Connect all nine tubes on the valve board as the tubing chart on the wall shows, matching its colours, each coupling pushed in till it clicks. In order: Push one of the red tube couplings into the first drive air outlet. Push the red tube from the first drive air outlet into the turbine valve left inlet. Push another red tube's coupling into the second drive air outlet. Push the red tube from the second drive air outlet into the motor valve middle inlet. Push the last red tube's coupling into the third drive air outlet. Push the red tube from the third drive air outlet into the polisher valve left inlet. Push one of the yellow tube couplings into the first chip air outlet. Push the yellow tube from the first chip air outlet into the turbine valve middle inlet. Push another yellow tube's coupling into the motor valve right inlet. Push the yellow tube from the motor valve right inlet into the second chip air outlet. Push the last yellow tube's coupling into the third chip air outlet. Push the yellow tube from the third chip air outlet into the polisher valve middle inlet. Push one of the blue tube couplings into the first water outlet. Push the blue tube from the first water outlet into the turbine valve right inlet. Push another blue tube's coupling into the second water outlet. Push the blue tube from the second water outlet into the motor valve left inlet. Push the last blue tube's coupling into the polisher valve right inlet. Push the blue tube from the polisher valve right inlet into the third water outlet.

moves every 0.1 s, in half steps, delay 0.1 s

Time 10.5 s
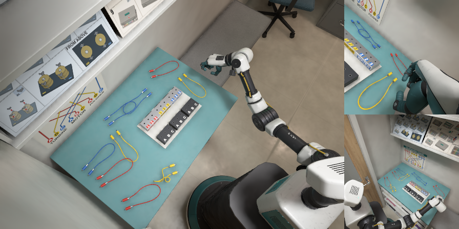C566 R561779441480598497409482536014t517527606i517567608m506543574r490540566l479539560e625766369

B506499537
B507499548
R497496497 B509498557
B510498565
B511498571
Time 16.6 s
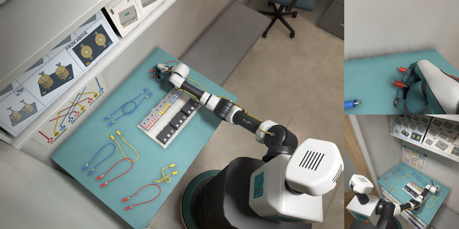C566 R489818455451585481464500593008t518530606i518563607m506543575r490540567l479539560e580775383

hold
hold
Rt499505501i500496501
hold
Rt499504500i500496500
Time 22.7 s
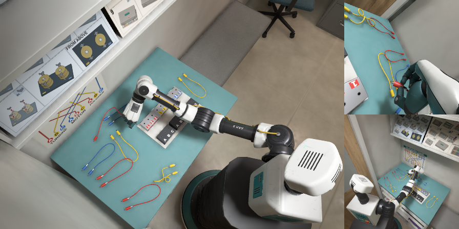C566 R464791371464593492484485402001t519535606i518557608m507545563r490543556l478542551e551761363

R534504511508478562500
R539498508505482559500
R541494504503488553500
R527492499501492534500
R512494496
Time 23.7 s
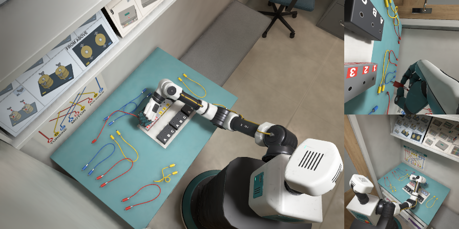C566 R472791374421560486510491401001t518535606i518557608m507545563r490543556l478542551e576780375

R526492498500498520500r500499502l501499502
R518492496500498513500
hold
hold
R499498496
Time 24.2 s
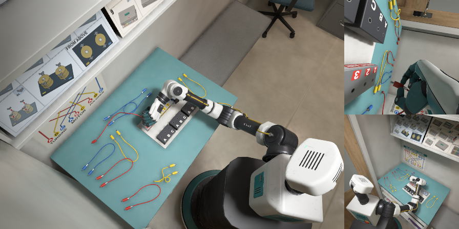C566 R476790374415551485512492401001t518534606i518557608m507544566r490541559l479540554e584782378

hold
hold
hold
hold
hold
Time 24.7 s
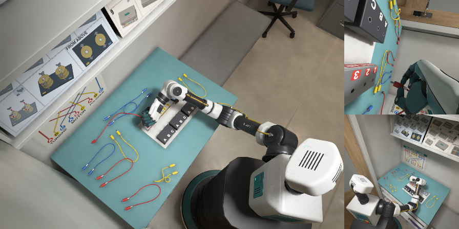C566 R476790374415551485513492401001t518534606i518557608m507544566r490541559l479540554e583783378

hold
hold
hold
hold
hold
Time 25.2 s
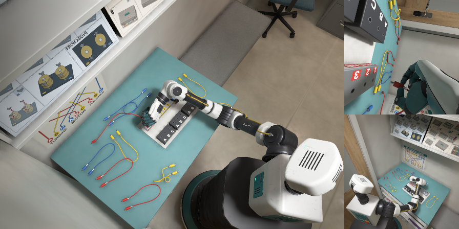C566 R476790374415551485513492401001t518534606i518557608m507544566r490541559l479540554e583783378

hold
hold
hold
hold
R501516502509500505500
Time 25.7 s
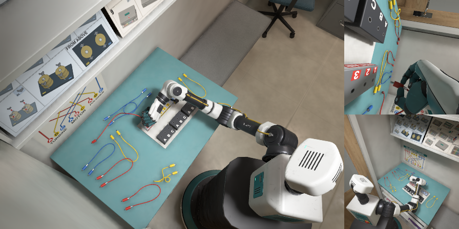C566 R476790374415551485513492401001t518534606i518557608m507544566r490541559l479540554e583783378

R502534506517500512500
R501542504513500510500
R501534502
R500524497
R502516496
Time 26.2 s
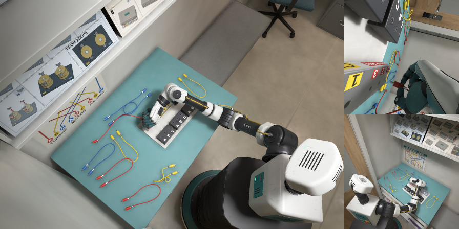C566 R475797375412547489513500401001t518534606i518557608m507544566r490541559l479540554e585785376

R503510498
R504506499
R509504498
R510502497
R509500498t501503499m500500501
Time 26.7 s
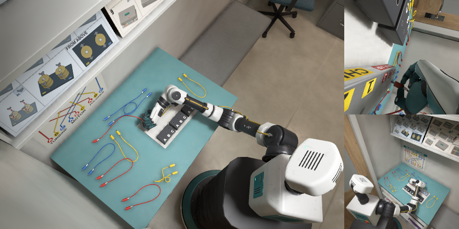C566 R476801375413547489513500401001t518534606i518557608m507544566r490541559l479540554e586786376

hold
hold
hold
R503500498t501504498i501496498r500500501
R504500499t501508497i501493497
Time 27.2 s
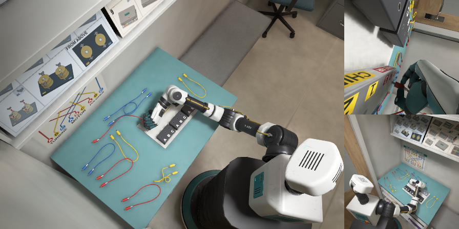C566 R477801375413547489513500401001t518534606i518557608m507544567r490541559l479540554e587786376

R504504502t502512495i502490495m500501499r500501499l500501499
R502506503t502515492i503487492m500501498r500501498
R502510503t502516491i503485490m500500497r500501497l500501498
R501514504t503518489i504483488m500500497
R501518504t503520487i504481486
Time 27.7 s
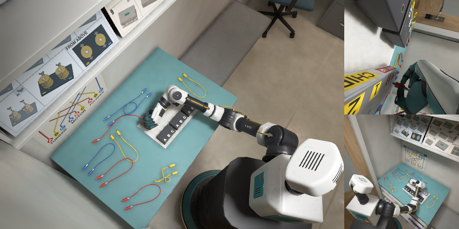C566 R477802376412547489513500401001t518535607i518557608m507544565r490542558l478541552e587786376

R504518505502502499500t504522485i504479485m500501499r500501499l500500499
R504516505i505479485
R504516505
R498514504
R494514502
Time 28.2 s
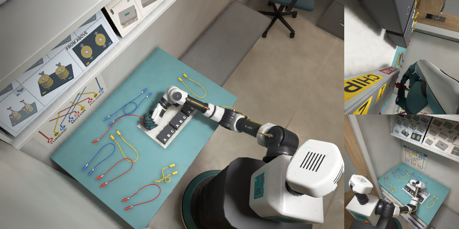C566 R477804376412547489512501401001t516535607i518558608m507545563r490543556l478541551e588786376

R497512502502500499500
hold
hold
hold
R502512503
R505512504
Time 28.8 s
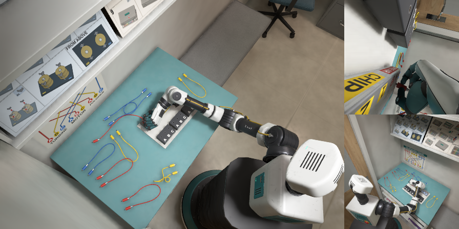C566 R477804376412547489512501401001t517535607i518558608m507545563r490543556l478541551e587786376

R506512505
R505512506
R498512507
R491512505
R492512499
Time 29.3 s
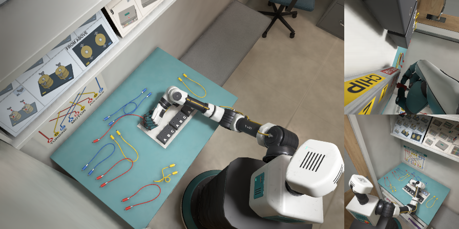C566 R477804376412546489513501401001t516535607i518558608m507545563r490543556l478541551e587786376

R498510497
R503510498t506522485i505479485
R510510500
R510510503
R505510504
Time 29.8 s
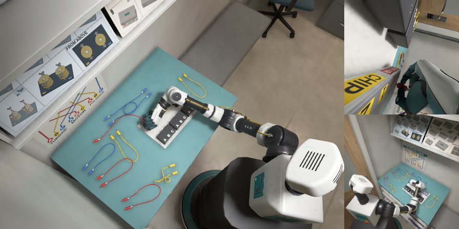C566 R477804376412547490512501401001t517535607i518558608m507545563r490543556l478541551e587787375

R500510503
hold
R500508503
hold
hold
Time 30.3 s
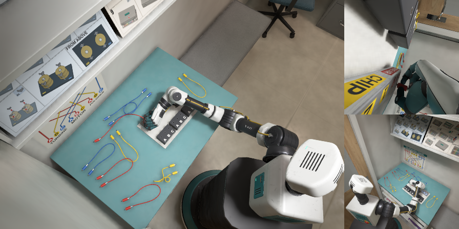C566 R477804376412547489513501401001t518536607i518558608m507545563r490543556l478541551e587786375

hold
R501510502
R502510503
R505510506
R505510509
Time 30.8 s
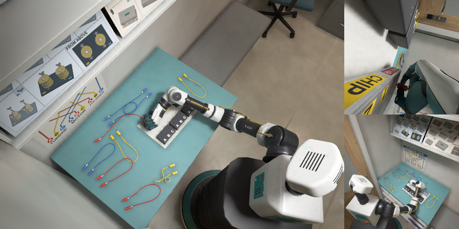C566 R477804376412547489513501401001t518536607i518558608m507545563r490543556l478541551e587786375

R496510508
R491510505
R492510499
R496508495
R505508496
